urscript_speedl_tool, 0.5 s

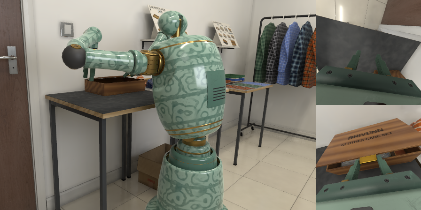R -185 172 1609, -62 56 55, 66 0 75, 50. L -351 153 1266, -15 98 14, -74 -20 65, 45. Base. Camera 1094, 1 22 98, 100 -4 0

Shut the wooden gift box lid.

speedl(in_tool([-0.032, 0.001, 0.017, 0.01, -0.05, 0.00]), a=5) # right
rq_move(149) # right
speedl(in_tool([0.000, 0.000, 0.000, 0.00, 0.00, 0.00]), a=5) # left
rq_move(151) # left
set_base([0.000, 0.000, 0.000])
